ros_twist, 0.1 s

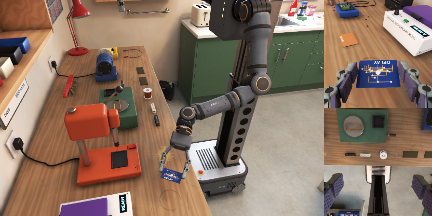R 606 21 507, 0 0 -100, 0 -100 0, 106. L 503 600 79, 46 79 -41, 88 -45 12, 69. Camera 642 1083 719, -17 -79 -59, -98 20 0

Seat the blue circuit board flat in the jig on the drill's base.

right_twist: {linear: {x: 0.000, y: 0.000, z: 0.000}, angular: {x: 0.00, y: 0.00, z: 0.00}}
right_gripper: {position: 0.106}
left_twist: {linear: {x: 0.044, y: -0.039, z: 0.013}, angular: {x: 0.04, y: -0.12, z: -0.65}}
left_gripper: {position: 0.058}
